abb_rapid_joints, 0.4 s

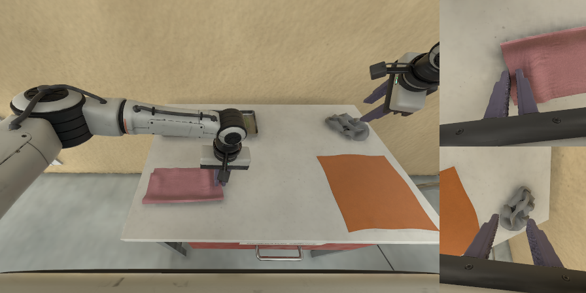R joints 108 70 -108 101 70 -73 -36, 553 -455 992, 44 -23 -87, 82 -28 49, 50. L joints 81 8 -101 92 80 -83 -93, 399 -1 814, 0 9 -100, -3 100 9, 12. Torso joints 366. Base. Head 0 52. Camera 145 0 1328, 62 0 -79, 0 -100 0
T_ROB_R: MoveAbsJ [108.4,70.1,-108.1,100.9,69.8,-72.7,-35.6], vmax, fine, tool0;
T_ROB_R: g_MoveTo 50.0;
T_ROB_L: MoveAbsJ [81.0,8.3,-101.3,91.6,80.1,-82.8,-93.2], vmax, fine, tool0;
T_ROB_L: g_MoveTo 12.2;
Set_torso [366.2];
Set_base [0.0,0.0,0.0];
Set_head [0.1,51.9];

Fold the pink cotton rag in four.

T_ROB_R: MoveAbsJ [108.4,70.0,-108.1,100.8,69.9,-72.7,-35.6], vmax, fine, tool0;
T_ROB_L: MoveAbsJ [81.0,9.5,-101.3,92.5,79.9,-82.6,-92.9], vmax, fine, tool0;
T_ROB_L: g_MoveTo 6.9;
Set_head [0.1,52.1];
